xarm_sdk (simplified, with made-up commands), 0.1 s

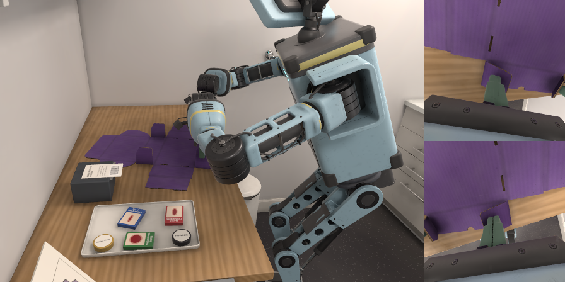R 437 -100 850, -1 12 -99, 1 -99 -12, 0. L 435 77 849, 0 -14 -99, 1 -99 14, 0. Base. Camera 334 1067 1409, 6 -89 -45, -100 -9 4
right.set_servo_cartesian([436.7, -99.5, 849.9, -172.9, 0.3, 0.9])
right.set_gripper_position(0)
left.set_servo_cartesian([434.8, 76.9, 849.2, 172.2, 0.1, 0.5])
left.set_gripper_position(0)
base.move(0.0, 0.0, 0.0)

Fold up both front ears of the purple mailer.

right.set_servo_cartesian([441.0, -107.6, 892.8, -174.3, -0.3, 5.3])
right.set_gripper_position(116)
left.set_servo_cartesian([433.8, 85.2, 886.2, 174.3, -0.2, -1.7])
left.set_gripper_position(108)
base.move(-0.1, -0.1, 0.0)
